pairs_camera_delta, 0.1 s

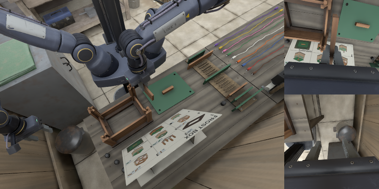R -443 178 603, 9 46 88, -84 51 -19, 56. L 8 -32 595, 17 54 82, 81 -56 20, 8. Base. Camera 777, -9 -46 -88

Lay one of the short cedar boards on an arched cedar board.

R: position x=+0 y=+0 z=+0 | L: position x=-27 y=+18 z=+14 rotation rx=+0.0 ry=+1.2 rz=+2.9 grip=-8 | base forward=+0 left=+0 turn_left=+0.0
